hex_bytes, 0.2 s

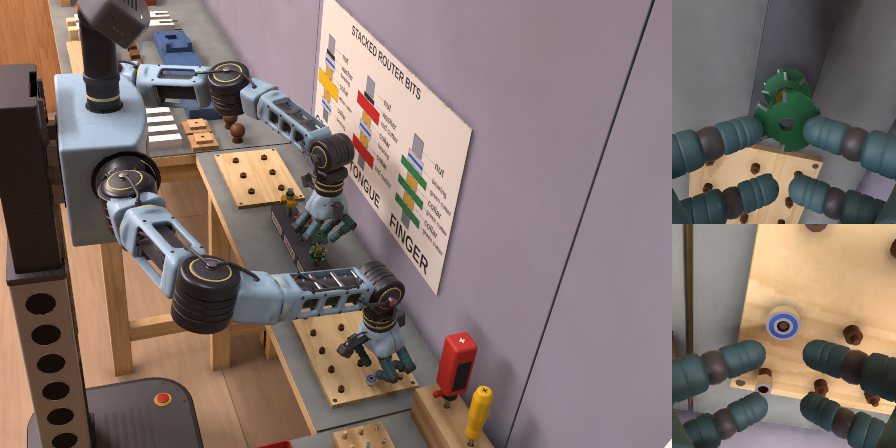R 173 1004 995, 14 98 11, -60 0 80, 19, tips 19 -17 109, 19 18 109, -19 17 109, -19 -18 109. L 54 934 1286, 0 100 0, 83 0 55, 21, tips 19 18 109, 19 -19 109, -19 -11 104, -19 11 104. Base. Camera 1044, 5 57 82, 100 -9 0

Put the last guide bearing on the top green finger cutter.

805804803800800800D4F8008008008008008008008008008008008008017FF812814807800F26800800800800800800800800800800800800800800800
